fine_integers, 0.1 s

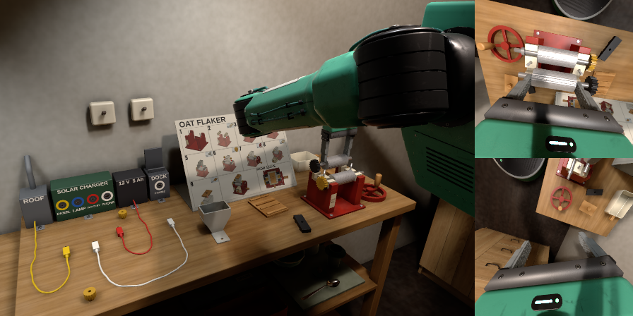R 579 -306 1193, 0 0 -100, 77 64 0, 100. L 577 -50 1023, 0 0 -100, -17 99 0, 89. Base. Camera -281 598 1447, 86 -31 -40, -32 -95 3
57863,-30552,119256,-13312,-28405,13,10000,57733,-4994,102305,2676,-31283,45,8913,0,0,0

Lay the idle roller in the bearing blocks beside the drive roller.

57843,-30545,119271,-13314,-28406,13,10000,57689,-4986,102104,2816,-31322,-72,7913,-1,4,-1
